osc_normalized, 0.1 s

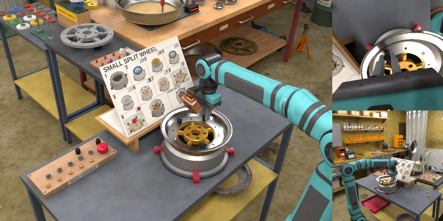R 545 60 109, 0 0 -100, -99 -15 0, 18. Base. Camera -378 736 986, 70 -38 -60, -46 -89 2

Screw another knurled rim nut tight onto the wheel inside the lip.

[0.000, 0.000, 0.000, 0.000, 0.000, -0.313, 0.80, 0.000, 0.000, 0.000]
